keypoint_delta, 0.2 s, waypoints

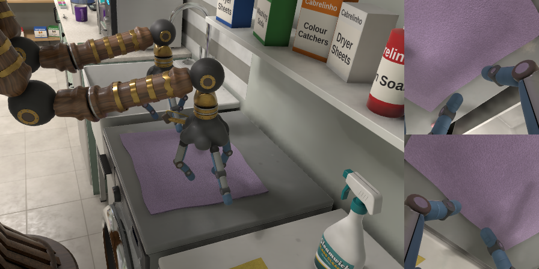R 50 599 803, 5 100 2, 91 -5 41, 50, tips 0 -35 179, 146 0 157, 0 34 179, -143 0 160. L -83 599 1132, 5 100 2, -91 5 -41, 49, tips 0 35 179, 140 0 163, 0 -34 179, -146 0 157. Camera 1540, 4 51 86, 100 -8 0

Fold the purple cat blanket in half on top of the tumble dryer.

R503504500494500500503500503t500499500i500500500m500501500r496500496 L503504501502499500494501496t500500499i506500494m500500500r501500501
